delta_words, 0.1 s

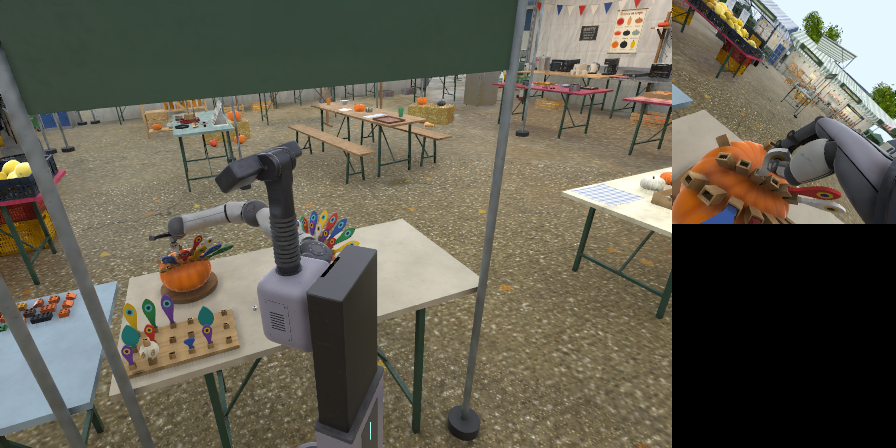R -669 700 1343, -28 93 22, -31 -31 90, 3, tips 11 29 104, 19 44 106, 6 46 105, -9 36 47. Base. Camera 936, -2 43 90, 100 5 0

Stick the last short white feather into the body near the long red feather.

R up 2 near 1 open 9t500496500i500506500m500506500r500500501 B500500500
